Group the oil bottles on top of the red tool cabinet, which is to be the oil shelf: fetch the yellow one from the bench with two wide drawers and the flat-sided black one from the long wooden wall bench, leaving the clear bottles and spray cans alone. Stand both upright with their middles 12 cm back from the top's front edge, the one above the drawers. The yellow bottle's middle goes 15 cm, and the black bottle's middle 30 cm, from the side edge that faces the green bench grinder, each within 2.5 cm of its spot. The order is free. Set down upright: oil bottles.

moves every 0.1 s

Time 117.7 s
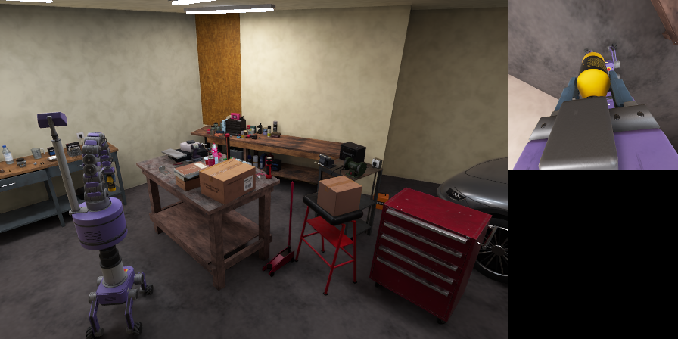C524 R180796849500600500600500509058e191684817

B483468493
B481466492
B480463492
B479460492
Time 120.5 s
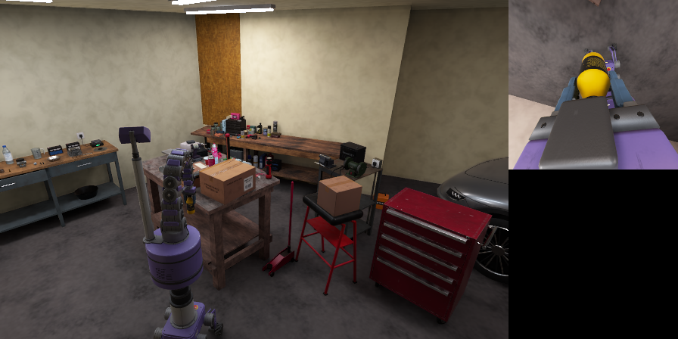C524 R375796753500600500598500482058e374684721

B463432485
B464433485
B464434485
B465435486
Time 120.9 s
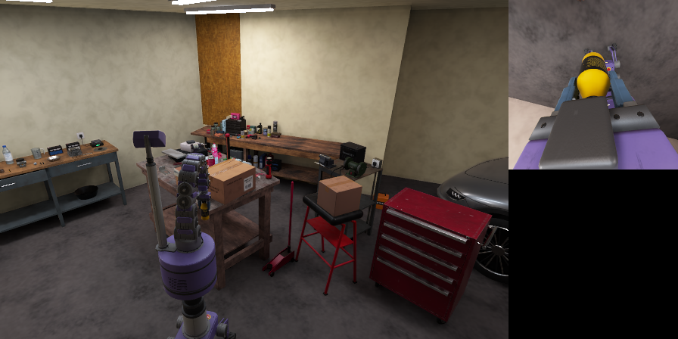C524 R406796732500600500598500478058e403684699

B465436486
B466437486
B466438486
B467439487
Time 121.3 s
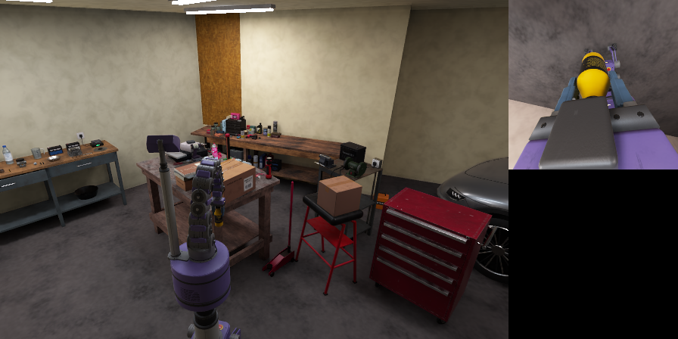C524 R433796711500600500597500474058e429684678

B468440487
B469442487
B469444487
B470446488
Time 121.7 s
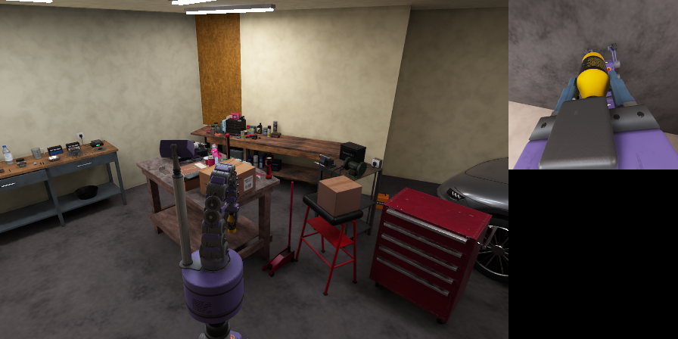C524 R458796691500600500595500470058e453684658

B472447489
B473450489
B474452489
B475454489
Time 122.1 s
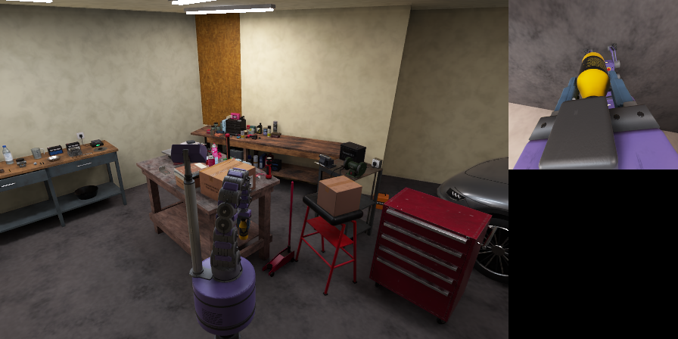C524 R478796672500600500594500467058e473684639

B476456490
B477458491
B479461492
B481463492
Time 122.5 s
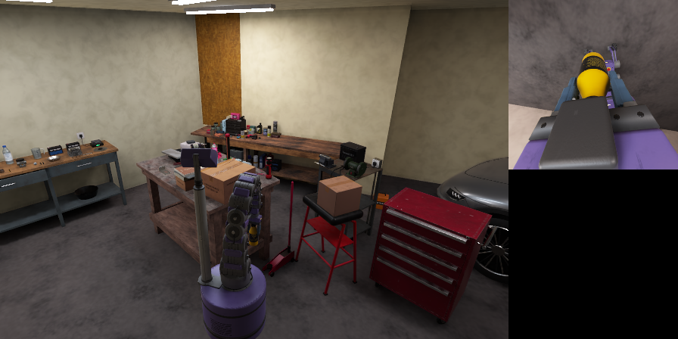C524 R495796657500600500594500465058e488684623

B482466492
B483469493
B485472494
B487474495
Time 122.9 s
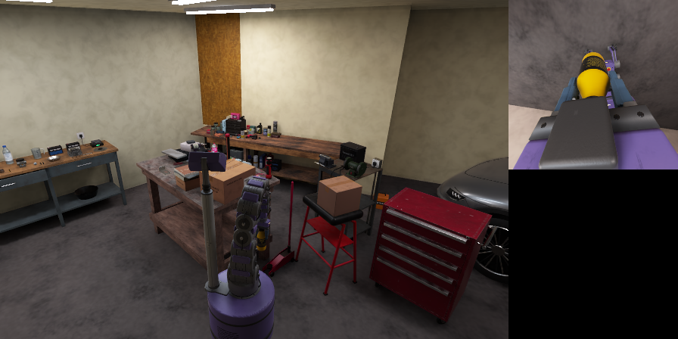C524 R507796645500600500593500463058e500684611

B488477495
B489480495
B491483496
B493486497
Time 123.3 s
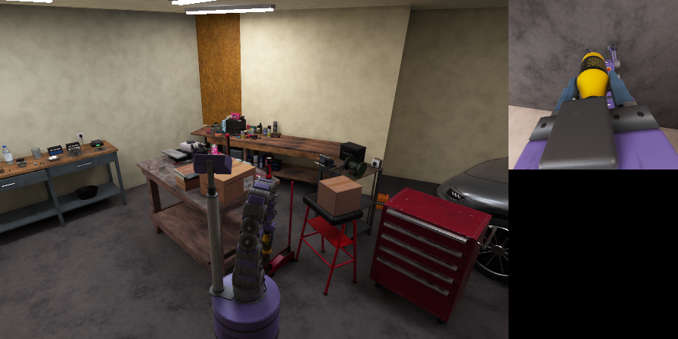C524 R514796637500600500592500462058e508684603

B494489498
B495492498
B497495499
hold
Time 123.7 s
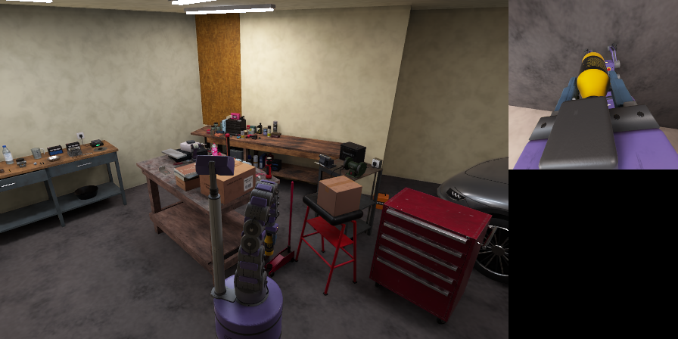C524 R517796634500600500592500461058e511684600

hold
hold
hold
hold
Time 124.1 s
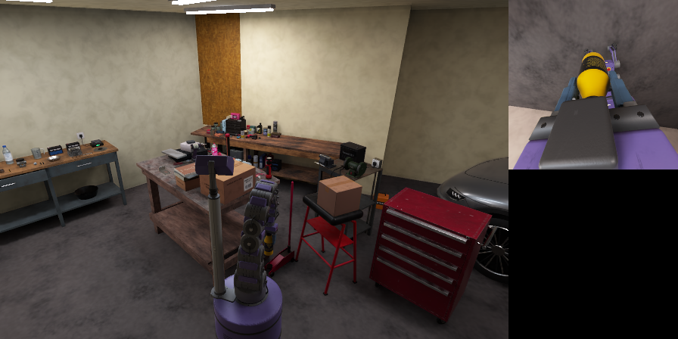C524 R516796635500600500592500461058e511684600

hold
hold
B502499500
B505498499
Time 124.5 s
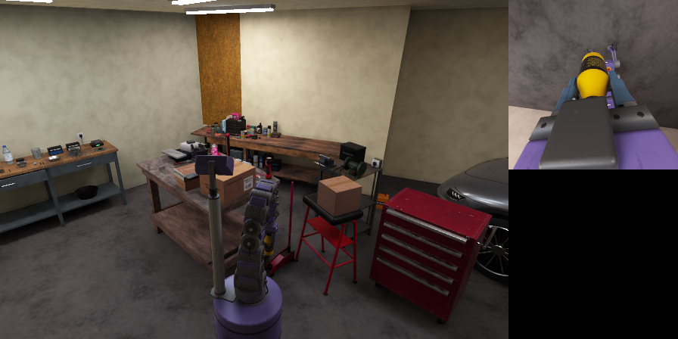C524 R516796635500600500592500461058e511684600

B509497498
B513496497
B517494496
B521492496
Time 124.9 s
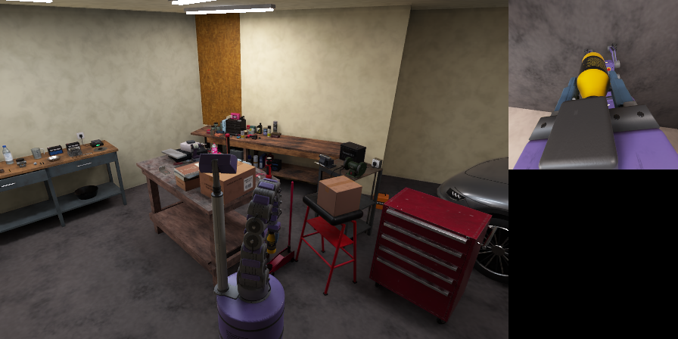C524 R521796639500600500592500460058e515684604

B525491495
B529490494
B532489494
B535487493
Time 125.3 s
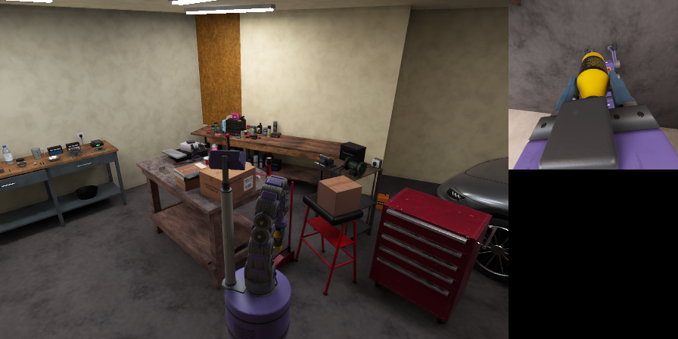C524 R533796649500600500591500459058e525684613

B538486492
B542485491
B545484491
B548482490
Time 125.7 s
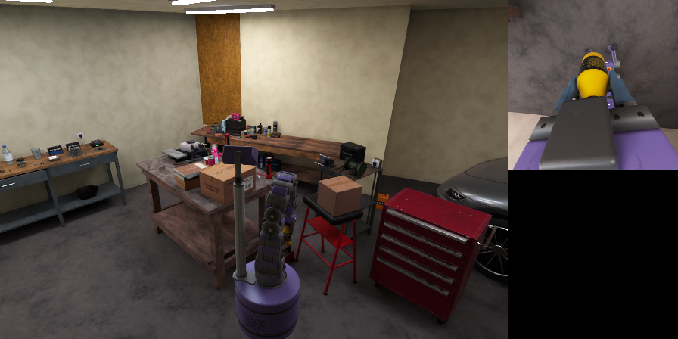C524 R549796662500600500590500456058e540684625

B551481490
B553480489
B556479488
B558479488
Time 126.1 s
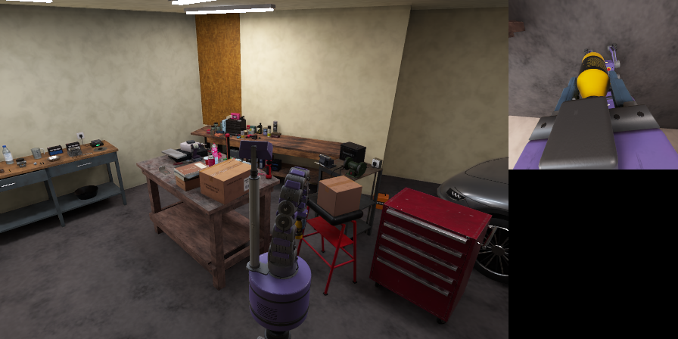C524 R571796677500600500588500453058e560684641

B561478488
B562477487
B564476487
B566476486
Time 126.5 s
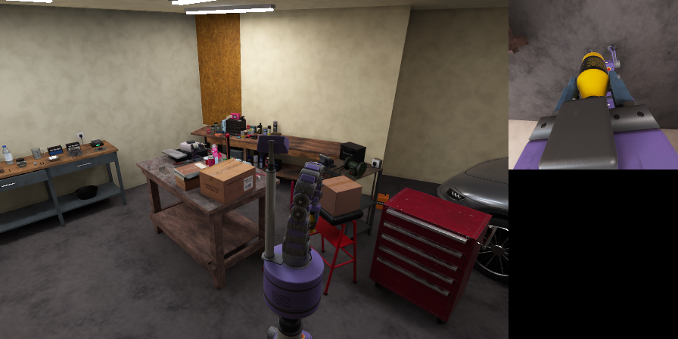C524 R597796695500600500587500450058e584684658

B568475486
B569474486
B570474486
B571474485
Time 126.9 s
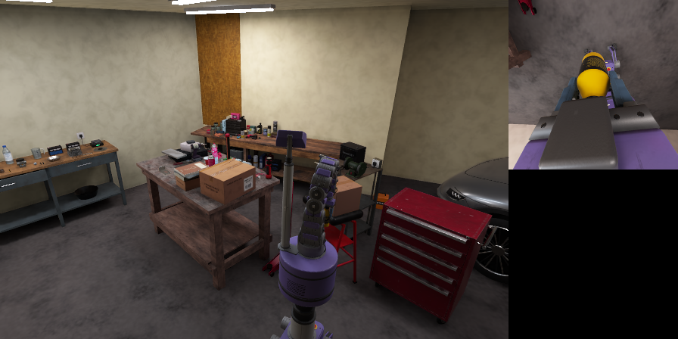C524 R626796713500600500584500446058e611684677

B572473485
B572473485
B572473485
B572473485
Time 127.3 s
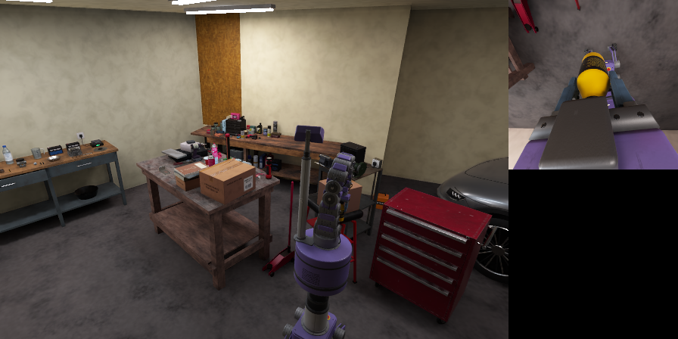C524 R657796730500600500582500442058e641684695

B572474485
B572474485
B571474486
B570474486
